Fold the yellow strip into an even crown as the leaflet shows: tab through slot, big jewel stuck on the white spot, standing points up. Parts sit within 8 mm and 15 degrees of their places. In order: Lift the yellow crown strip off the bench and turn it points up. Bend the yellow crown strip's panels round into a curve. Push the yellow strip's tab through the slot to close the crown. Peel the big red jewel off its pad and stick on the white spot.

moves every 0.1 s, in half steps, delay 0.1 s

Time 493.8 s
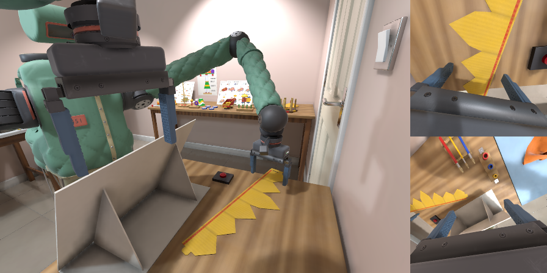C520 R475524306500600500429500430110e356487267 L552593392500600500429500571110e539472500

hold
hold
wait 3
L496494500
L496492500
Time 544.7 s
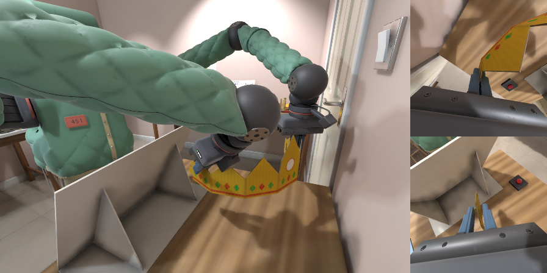C520 R495555350458573553578499562019e400474290 L564564375500600508400500498001e537464487

hold
hold
hold
hold
R501496502500504500500 L493496504500492500500
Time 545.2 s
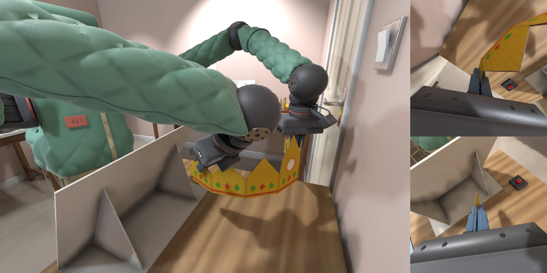C520 R495555350458573553578500562001e400474291 L564564375500600508400500498001e537464487

R507498505500510500500 L489498508500484500500
R514500508501516497500 L484498516500472500500
R518502513501520497500 L481500519500464500500
R525502516500522500500 L481502519500460500500
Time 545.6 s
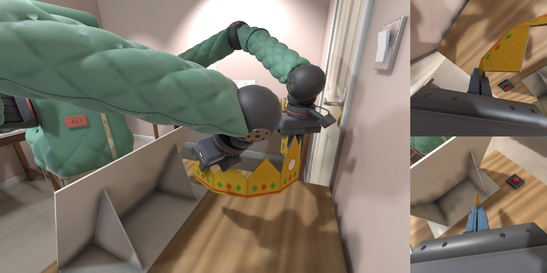C520 R497556351461573556582500557001e400474290 L562564377499600508401500487001e536463488

R528506519500522500500 L482506521500460500500
R529508520500524500500 L484508520500460500500
R530510518499524498500 L485510519500460500500
R531510520499522498500e525514512 L485510519500460500500
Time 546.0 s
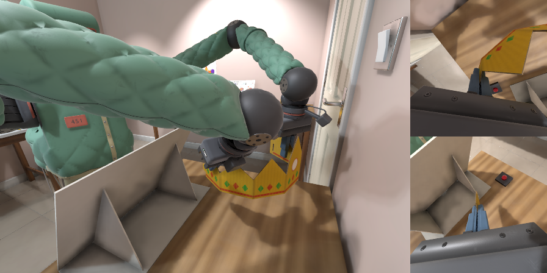C520 R503557355471573561590500543001e402475291 L559566381497600508408500460001e535462492

R532510521502522499500e525516512 L485510519500460500500
R533510523502522499500 L489510517500460500500
R535514522499524498500 L489512517499460498500e506512499
R535514522499522498500 L488514516499462498500
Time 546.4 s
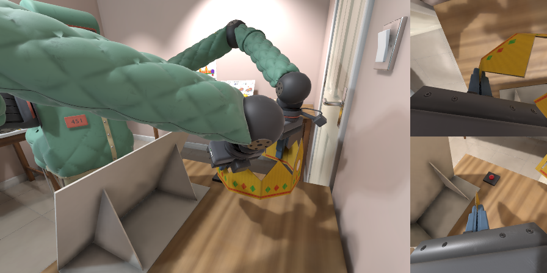C520 R511561359482573565596500527001e405475293 L557569385494600506426500432001e535461495

R537512521500522500500 L488514516500460500500
R535512522502522499500 L491512512500460500500
R535512522502524499500 L490512510500460500500
R532510521500524500500 L489512508500460500500
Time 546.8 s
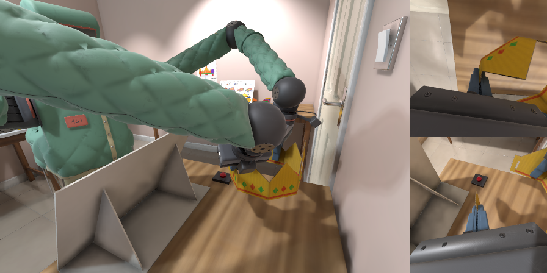C520 R519564364493574567599500511001e408477295 L555573388493600504448500414001e534461497

R532508521499522498500 L488510507500460500500
R531508520501522497500 L488508507499460498500
R530508518502522499500 L487508505500462500500
R529504516500524500500 L487506500500460500500
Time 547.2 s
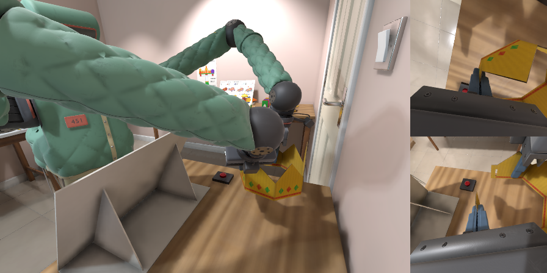C520 R526567368504574568600500495001e411477298 L553576389492600502475500403001e533459498

R526502513500522500500 L486504499500462500500
R520500512501520497500 L485502497499464498500
R515500510501518497500 L486500496499470498500
R510496506502512499500 L489498497500480500500
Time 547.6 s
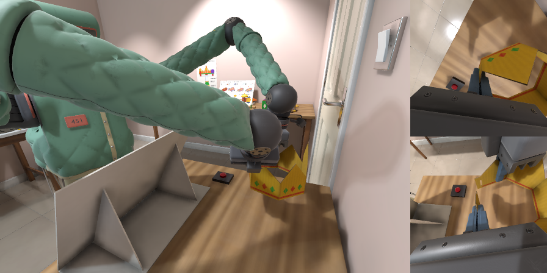C520 R531568371514574566598500480001e413475300 L551577389492600499501500400001e532456496

R505496504500508500500 L492498498500488500500
hold
hold
hold
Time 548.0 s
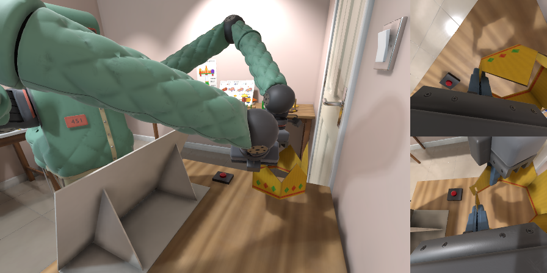C520 R533568372517574565597500475001e413474300 L550577388492600499509499400001e532456496

hold
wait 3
R496496502502502499500
R496496505502504499500
R494496506502506499500
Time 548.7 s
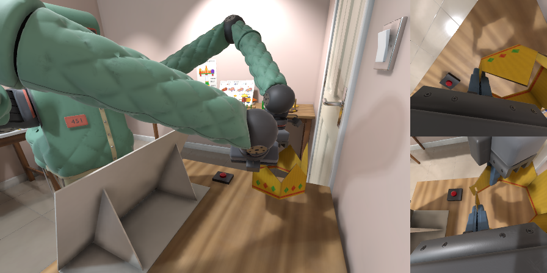C520 R533568372518574565596500474001e413474300 L550577388492600499509500400001e532455496

R495496507502508499500
R496496509502510499500
R495494512500510500500
R495494512500510500500
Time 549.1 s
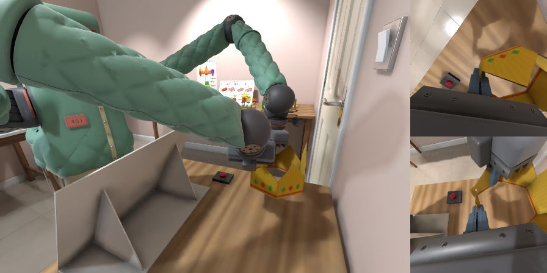C520 R532568374521574564595500468001e412472300 L550577388492600499509500400001e532455495

R495496512502510499500
R498496513502512499500
R498496513501510497500
R499494512499508498500
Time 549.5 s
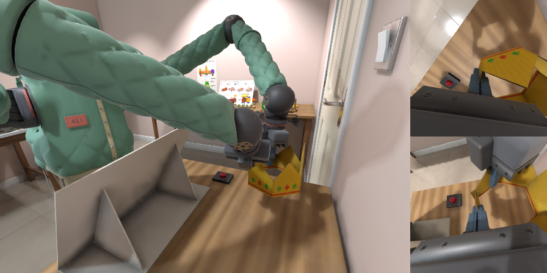C520 R532568376527574562592500461001e411468302 L550577388492600499509500400001e532455496

R499496510500506500500
R499496507
R498496505
hold
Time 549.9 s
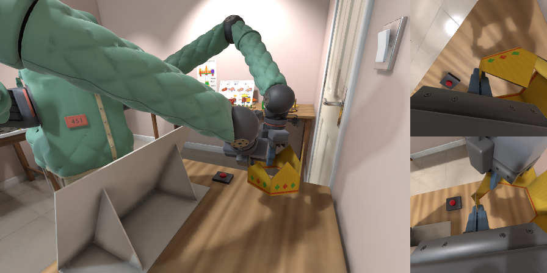C520 R532568378528574561591500458001e412467304 L550577389492600499509499400001e532456496

hold
R496496502502500499525
hold
R498496501
hold
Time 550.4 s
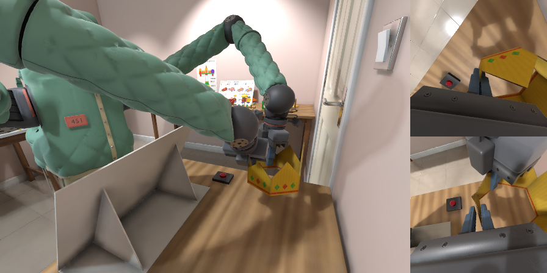C520 R532568378529574561591500458026e412467303 L550577388492600499509500400001e532456496

hold
hold
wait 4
R492482489499500498503
R484464475
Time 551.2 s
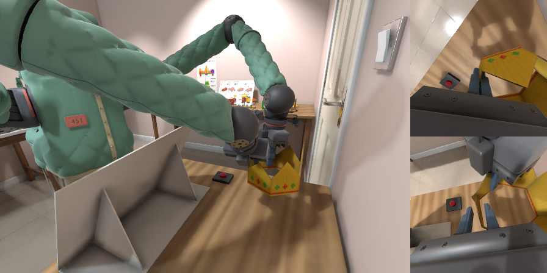C520 R532568378529573562591500458026e412467303 L550577388492600499509500400001e532456496

R476442456
R473430446498500501500
R490416444493502504500 L492500502500502500500
R508418457486504508500 L481506503502504499500
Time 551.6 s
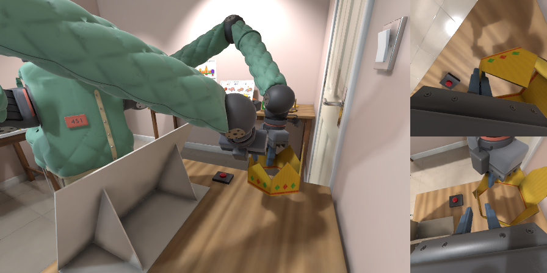C520 R528557369529574561591499458029e402458301 L550577388492600499509500400001e532456496

R518446474479506511500 L453522510502506499500
R515482485474510514503 L428540514500510500500
R513522491474512514500 L415558514500510500500
R517550493474510514500 L421566513500510500500
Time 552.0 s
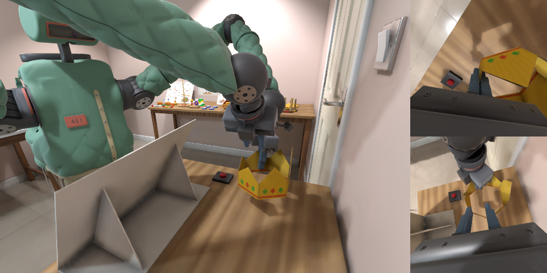C520 R532548363525585547588500453031e407445315 L539584390492600500503500400001e532455493

R528576494472508515500 L443564508500508500500
R538584498472506515500e593540575 L468554504500506500500
R529564503481504510500e566552534 L488536502
R510532501e533546498 L494518501500502500500
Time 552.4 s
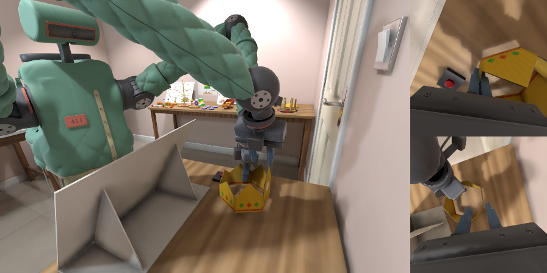C520 R538564362518594529585500448032e420448328 L530597392492600501498500400001e534458487

R495506498e514532483 L496504500
R493498499e511530483
Re514530488 L497498499
hold
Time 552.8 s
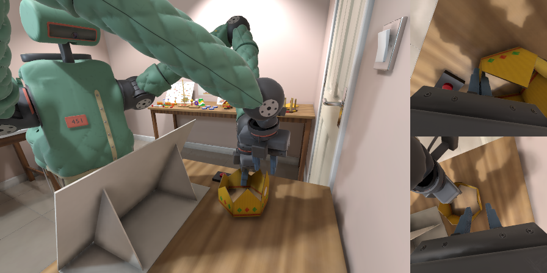C520 R539566362517594528585500448032e420450326 L529598392492600501498500400001e534459486

hold
R498498501 L498496501
hold
hold
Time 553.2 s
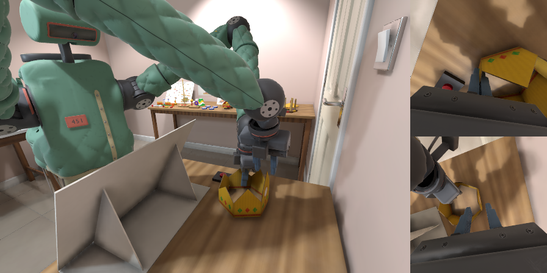C520 R539567363517595528585500448032e420451326 L530599392492600501498500400001e534459486

hold
hold
L498496501500500500523
hold
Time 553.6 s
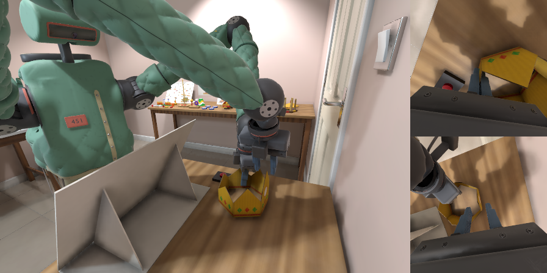C520 R539567362517595528585500448032e420451326 L530599392492600501498500400001e534459486

L497496499
hold
R496498500500500500497 L497494499
R499506503 L498476501
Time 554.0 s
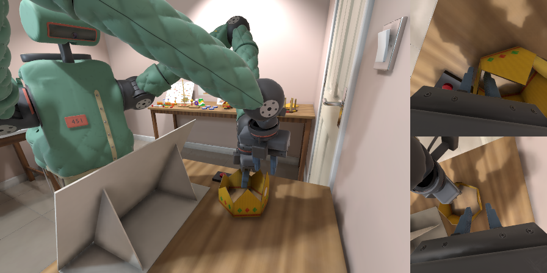C520 R539567362517595528585500448032e420451326 L530599392492600501498500400024e534459486

R501518506502502499495 L501452502
R504530512 L504422500
R505540513503504496497 L506402499
R505540513e527552487 L504402500
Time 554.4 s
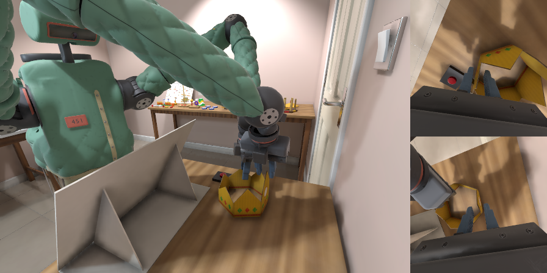C520 R540573364518594529584500446021e423454326 L531585392492600500498500400024e531454494

R503534510502502499500e522558477 L503418501
R502522508502502499500e517550482 L502440499
R500512504 L500464500
R499502503 L498482501
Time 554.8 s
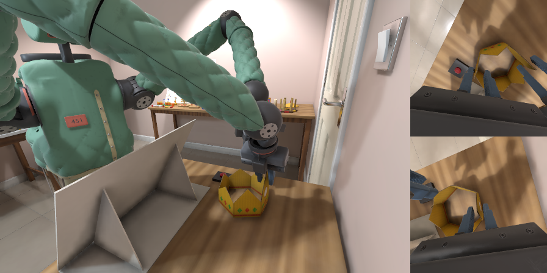C520 R541579366519594530584500445021e425460323 L532572392492600500498500400024e528450499

hold
hold
R497498499500500500479
L497496499
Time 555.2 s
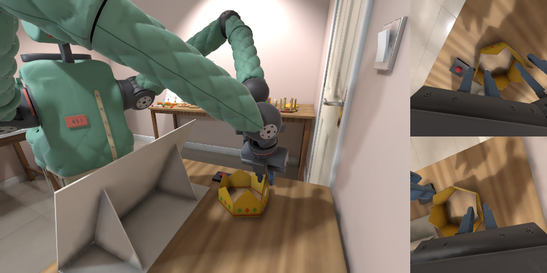C520 R541579366520594529584500445021e425460323 L532572392492600500498500400024e528450499

hold
hold
hold
hold
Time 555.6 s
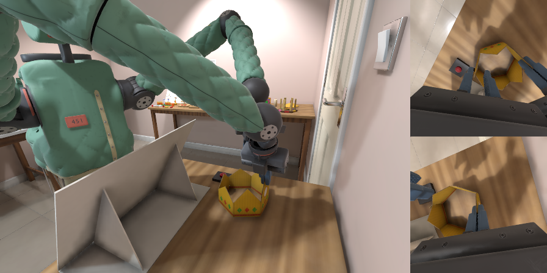C520 R541579366519594529584500445001e425460323 L532572392492600501498500400024e528450499

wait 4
R499492503500496500500 L492494514500500504500
R500490504500488500500 L487490527500502509504
R502486508500476500500 L486492533499502512500
R500482509500468500500 L487496526500502513500
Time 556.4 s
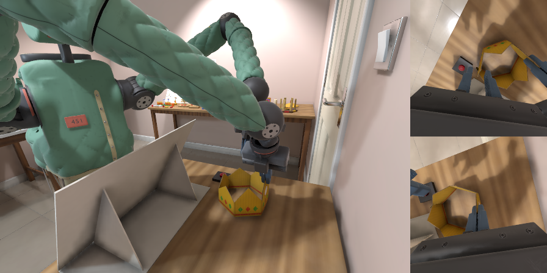C520 R542578367518594530587500450001e425461322 L530571395488599501497500400028e528451503

R497482504500464500500 L487500518501502511500
R494482497502462499500 L488502516500502509503
R487484493502462499500 L487502514502502508500
R486484492499462498500 L489504513502502508500
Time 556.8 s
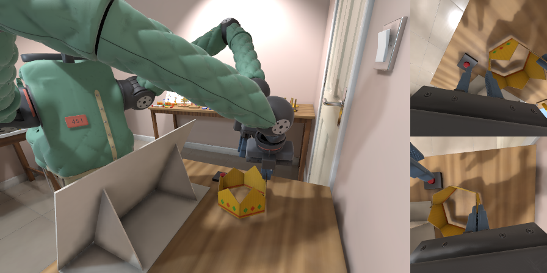C520 R541575367508593535597500477001e425468317 L528572400479598501496501400031e529456510

R483486489500464500500 L489504513499500507500
R480488488500464500500 L490504515499500507500
R477488483500462500500 L491504512501502506500
R476490481500462500500 L490506510501502506503
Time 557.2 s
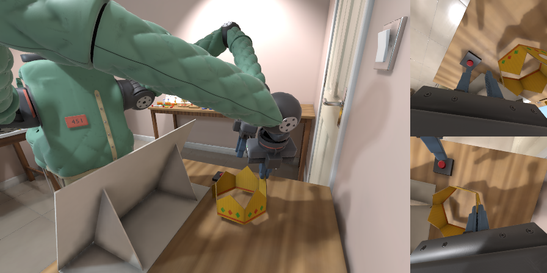C520 R538573364499594535600500504001e424472314 L526573402474597502495500400031e530459512

R471494477500464500500 L488506511501502506500
R470494478500462500500 L488508511501500506500
R468492479500464500500 L490506510499500507500
R467496477500464500500 L490508510499500507500
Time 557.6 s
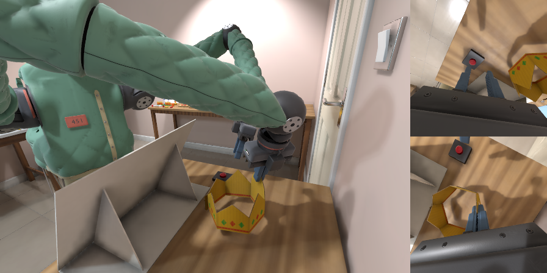C520 R532572360490594534595500530001e423475310 L525576404470595502494500400034e531462514

R465500478500462500500 L490508510501502506500
R466500480500462500500 L487508509501502506503
R466502480500462500500 L489510508499502507500
R465502482500462500500 L487512509500500509505
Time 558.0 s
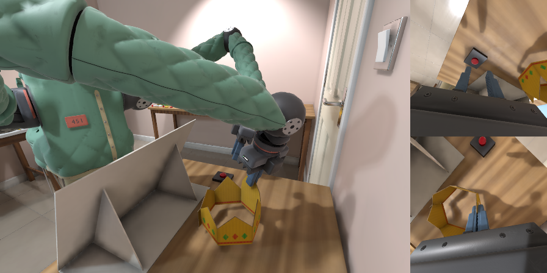C520 R526573355481594530584499555001e421477306 L523578406465594503493500400037e532465516

R467504486500462500500e507516501 L487512509502502508500
R467506489500462500500 L487512509502502508500
R468508492498462501500 L486514508500502509500
R470510496498464501500 L483516507500500509503
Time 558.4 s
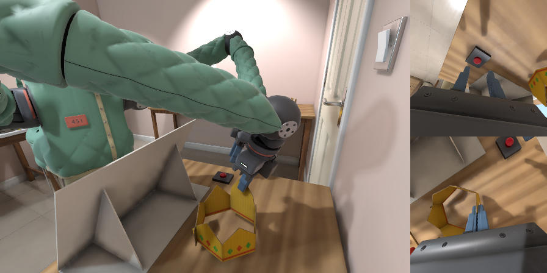C520 R520575353474594524566500575001e420477305 L520581408459591504492500400039e533468516

R475510500500468500500 L482520505500502509500
R480508502500474500500 L484522504501502511500
R488504502500482500500 L485520501501502511500
R492502502500490500500 L487516500500502509500
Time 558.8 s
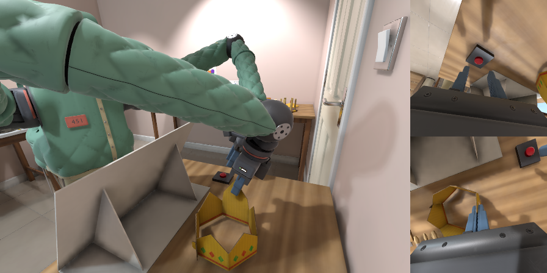C520 R516577353469594518550500587001e420478305 L518586409453588505491501400042e535472514

R495504503 L490506499
R496506502
R497506499
R497504499
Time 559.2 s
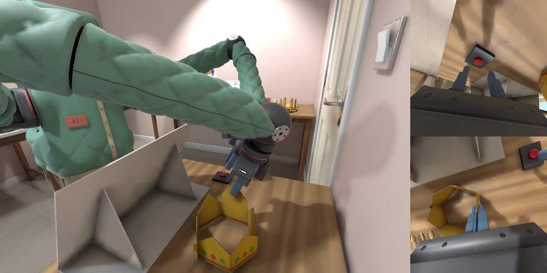C520 R516578353469593517549500587001e420479305 L517588408451587505490500401042e536473514

hold
hold
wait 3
L494506501
L488516502500500500497
